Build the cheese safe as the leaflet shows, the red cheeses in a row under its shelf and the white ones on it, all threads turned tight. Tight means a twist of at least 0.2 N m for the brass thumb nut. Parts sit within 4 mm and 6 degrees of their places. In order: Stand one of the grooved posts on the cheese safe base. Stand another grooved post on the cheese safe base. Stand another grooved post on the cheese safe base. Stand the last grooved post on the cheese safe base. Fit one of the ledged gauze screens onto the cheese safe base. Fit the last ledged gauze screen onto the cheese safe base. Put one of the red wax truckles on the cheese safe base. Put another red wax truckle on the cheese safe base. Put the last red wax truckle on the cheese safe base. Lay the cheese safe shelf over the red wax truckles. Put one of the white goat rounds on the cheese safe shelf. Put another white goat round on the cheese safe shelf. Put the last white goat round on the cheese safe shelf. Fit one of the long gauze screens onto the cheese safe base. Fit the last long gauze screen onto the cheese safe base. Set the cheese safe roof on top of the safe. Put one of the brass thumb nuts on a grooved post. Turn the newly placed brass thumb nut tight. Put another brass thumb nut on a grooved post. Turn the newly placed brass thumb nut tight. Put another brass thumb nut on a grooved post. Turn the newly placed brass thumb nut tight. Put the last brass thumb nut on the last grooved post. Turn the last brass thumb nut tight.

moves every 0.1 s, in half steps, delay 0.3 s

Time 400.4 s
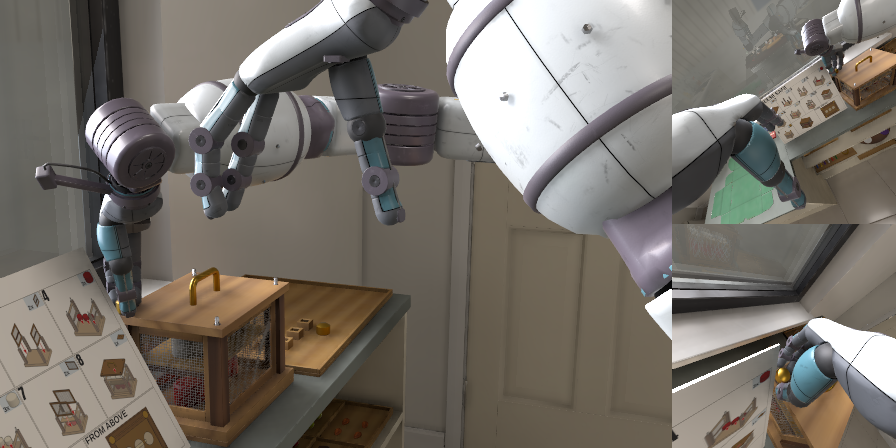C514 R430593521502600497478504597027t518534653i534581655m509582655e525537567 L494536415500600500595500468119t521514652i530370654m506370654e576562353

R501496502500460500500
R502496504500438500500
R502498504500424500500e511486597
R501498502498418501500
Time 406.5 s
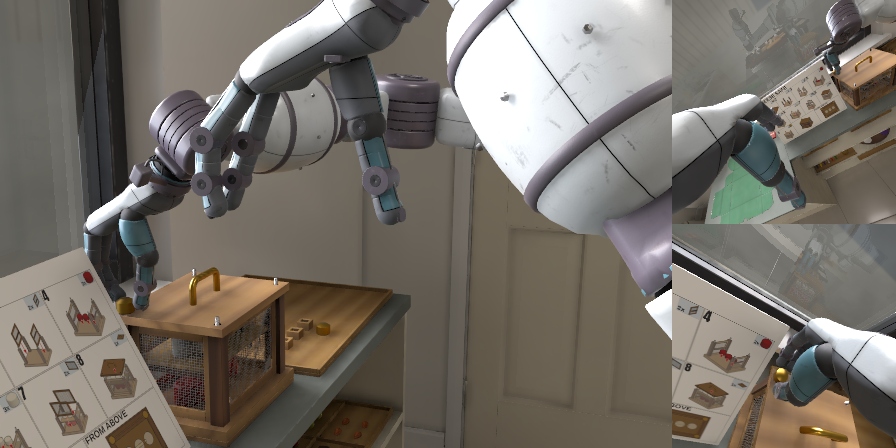C514 R430592521504600500409504540029t521533653i534582655m509583655e529535598 L494536415500600500595500468119t521514652i530370654m506370654e576563353

R499498498t500501500i499498500m500494500
Rt500499500m500494500
Rt501508498i499494498m500496498
Rt502518495i499490497m499493496
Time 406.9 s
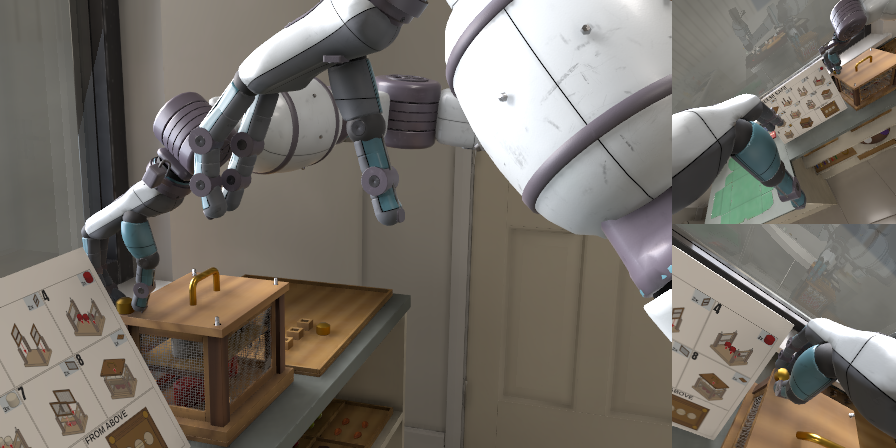C514 R430592521504600500407504536020t521536653i534577655m509576655e529536600 L494536415500600500595500468119t521514652i530370654m506370654e576562353

R502500499500502500500t502525492i498487496m499490494
R502498499500512500500t502517495i498491497m499493496
R500498500500524500500m500494497
R499498498500538500500
R499500498500548500500t503517495m500493497
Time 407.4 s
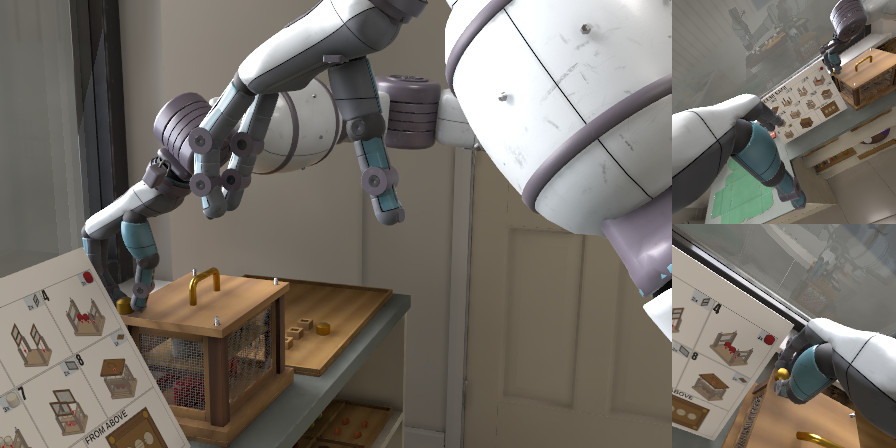C514 R430592521504600499407504538016t521539653i534575655m509574654e529536599 L494536415500600500595500468119t521514652i530370654m506370654e576562353

R500500500502552499500t505520494i498490497m499491496e490492444
R502498499502552499500t507522493i498489496m499489495
R502498499502552499500t509522493
R500498500502552499500
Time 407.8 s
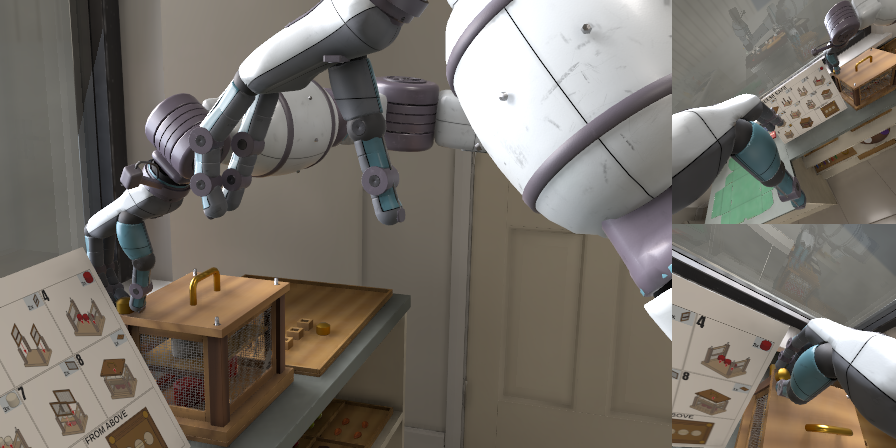C514 R430592521504600498419504559016t518539652i534575654m509576654e528536593 L494536415500600500595500468119t521514652i530370654m506370654e576562353

R500498500502552499500t512521494
R502498499502550499500
R502498499502542499500t515521494e498500442
R502498499500532500500
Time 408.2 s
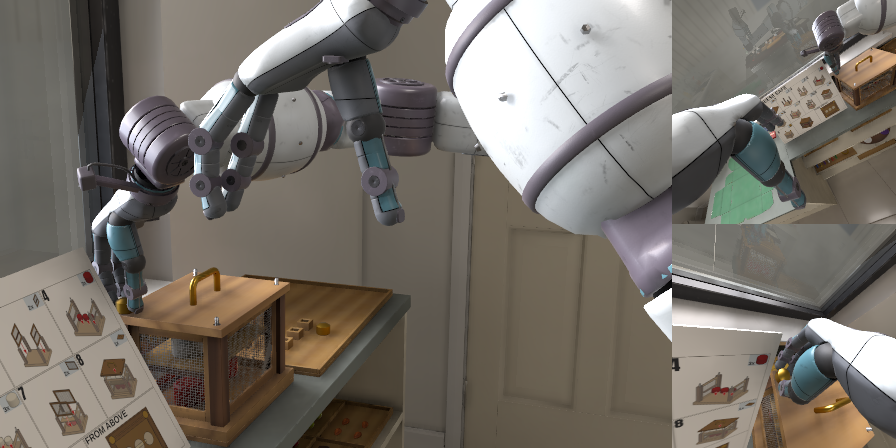C514 R430592521503600497447504585014t514540652i534574654m509575654e525536580 L494536415500600500595500468119t521514652i530370654m506370654e576562353

R499498498500518500500
Rt516521493i497489496
hold
hold
